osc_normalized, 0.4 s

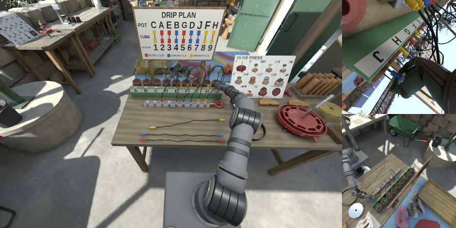R 747 -175 977, 95 -27 -12, 27 96 0, 1, tips 16 29 90, 16 47 91, 5 38 53. Base. Head 1 50. Camera 17 160 1491, 64 1 -77, 2 -100 0

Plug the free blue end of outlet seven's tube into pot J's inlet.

[0.000, 0.000, 0.000, 0.000, 0.000, 0.000, 1.00, -0.006, -0.050, 0.031, -0.013, 0.045, 0.040, 0.000, 0.000, -0.007, 0.000, 0.000, 0.000, 0.000, 0.000]
